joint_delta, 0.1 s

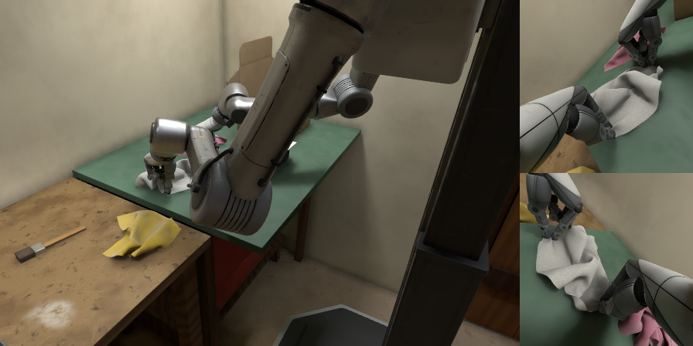R joints 16 13 -36 84 10 -53 16, 609 -98 817, 0 0 -100, 91 42 0, 0, tips 17 42 135, 18 57 136, 7 47 69, -11 45 61. L joints 17 19 -44 87 11 -52 25, 591 94 818, 0 -1 -100, -90 43 0, 0, tips 17 -42 135, 18 -57 136, 7 -47 70, -11 -44 62. Torso joints 913. Base. Camera -27 700 1350, 41 -77 -50, -88 -48 3

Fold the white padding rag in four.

R493504501521493493502501t504532486i506469485m500500499r500500500 L494504502521488492503500t504468485i506530485m500499498r500500499 B500500500
